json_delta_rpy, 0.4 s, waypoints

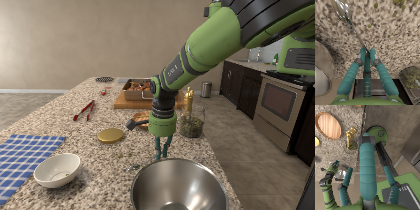R 413 1 404, 0 0 -100, 0 -100 0, 102. L 326 455 56, 5 -1 -100, 97 -22 5, 15. Camera 17 795 403, 65 -67 -36, -72 -69 1

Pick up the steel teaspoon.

{"right": {"position": {"x": -0.2, "y": -0.1, "z": 0.1}}, "left": {"position": {"x": 43.7, "y": -25.7, "z": 20.1}, "rotation": {"roll": -10.4, "pitch": -24.3, "yaw": 19.1}, "grip": 0.00}}
